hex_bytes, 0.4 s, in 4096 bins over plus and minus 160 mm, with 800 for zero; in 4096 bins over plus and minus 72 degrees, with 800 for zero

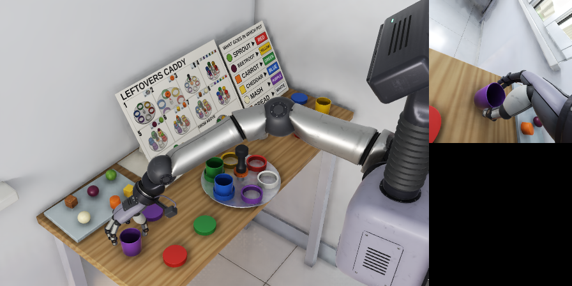R -211 902 796, 0 100 0, -95 0 -30, 59, tips 13 4 105, 20 77 106, 6 75 105, -8 34 55. Base. Camera 950, 0 61 79, 100 0 0

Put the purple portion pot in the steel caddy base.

7FC7FB80C80080080045680078E8028008167F48048288018007FE814800800800
